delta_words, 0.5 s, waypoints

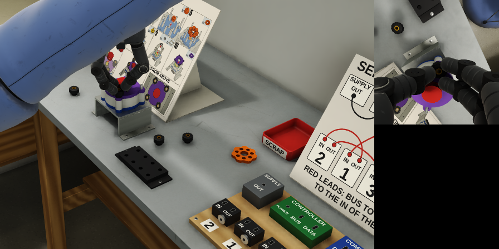R -116 700 1181, 0 100 1, -100 0 -7, 5, tips 0 -13 175, 15 15 178, -15 14 177. Camera 832, 3 56 83, 100 -5 0

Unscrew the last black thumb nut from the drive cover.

R left 2 down 2 away 2 ccw 55 close 5t500506498i500492497m500494498
